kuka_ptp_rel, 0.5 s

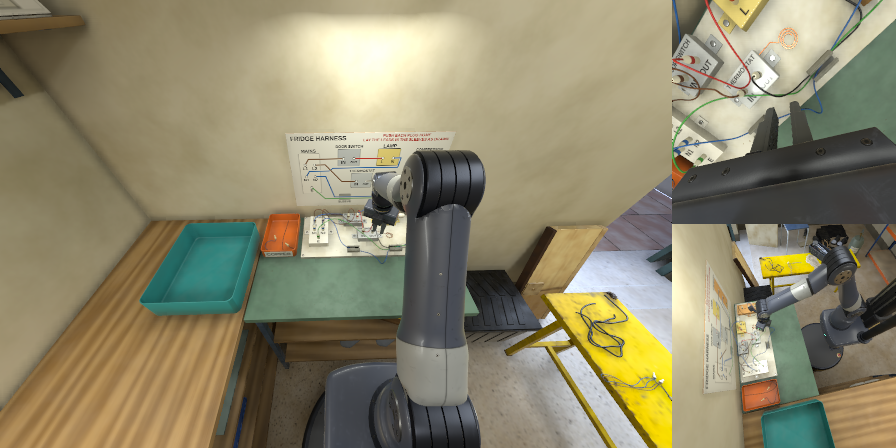R joints -1 45 75 -4 54 30, 600 -6 122, 12 -6 -99, -46 -89 -1, 18. Torso joints 480. Base. Head 0 45. Camera 23 153 728, 71 0 -71, 0 -100 0

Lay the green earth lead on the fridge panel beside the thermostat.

PTP_REL {A1 -1.97, A2 2.39, A3 -5.38, A4 0.56, A5 7.39, A6 30.97}
